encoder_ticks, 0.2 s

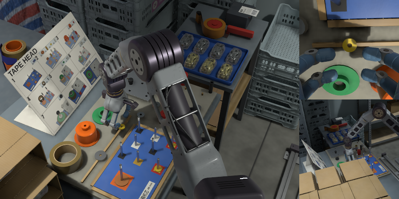R joints 33 39 101 0 40 -123, 787 -308 56, 0 0 -100, 0 100 0, 36, tips 18 -26 130, 18 26 130, -18 26 131, -18 -26 130. Torso joints 334. Base. Camera 232 489 1169, 32 -61 -72, -89 -46 0
2419,2490,3197,2048,2502,651,36,18,-26,130,18,26,130,-18,26,131,-18,-26,130,334,0,0,2048

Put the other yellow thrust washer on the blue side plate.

2419,2497,3201,2049,2489,653,36,18,-26,130,18,26,130,-18,26,130,-18,-26,130,334,0,0,2048
